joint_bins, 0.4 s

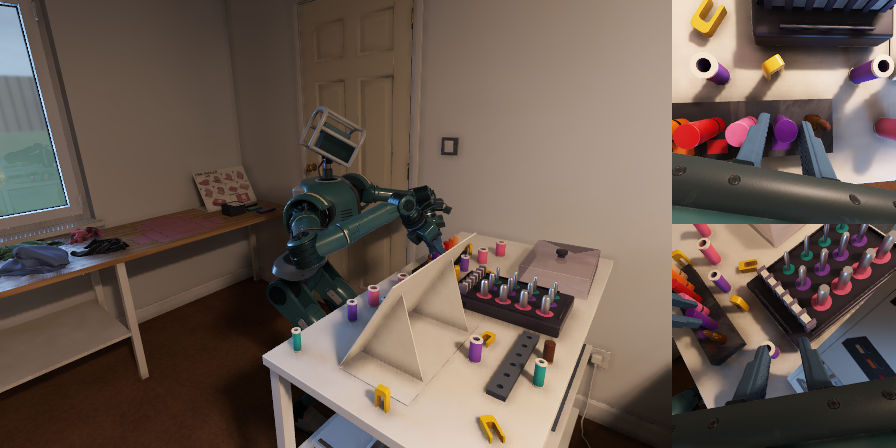R joints 91 66 -72 114 -85 68 5, 486 -204 183, 44 45 -77, 71 -70 -1, 33. L joints 81 24 -72 111 71 -92 -130, 451 12 99, 31 -21 -93, -52 -85 1, 33. Torso joints 251. Base. Camera 631 -1292 603, -39 87 -30, 92 40 -3

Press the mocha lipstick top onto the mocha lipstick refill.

128 128 128 128 128 128 128 76 143 140 144 123 148 114 120 76 128 128 128 128
